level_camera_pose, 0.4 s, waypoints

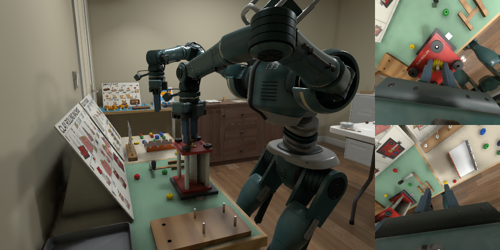R -130 148 1002, 0 100 0, 2 0 100, 33. L 6 209 734, 1 100 0, 69 0 73, 24. Base. Camera 372, 0 22 98, 100 1 0
R468537500500600500502500600033 L501552433501600500569500573024 B500500500

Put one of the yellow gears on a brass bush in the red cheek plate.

L501553433501600500569500573000
